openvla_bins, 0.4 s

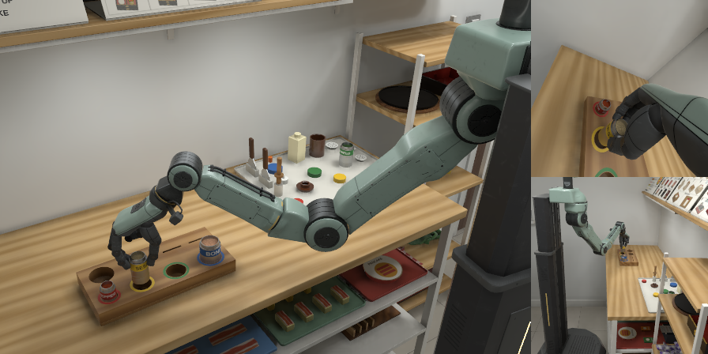R -302 194 1259, -2 86 51, -100 0 -3, 34, tips 19 27 149, 31 80 150, 7 81 150, -13 52 68. Base. Camera 928, 2 -86 -51

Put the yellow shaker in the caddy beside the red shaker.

129 139 133 129 127 129 42 128 128 128 128 128 128 128 128 128 128 128 128 128 128 128
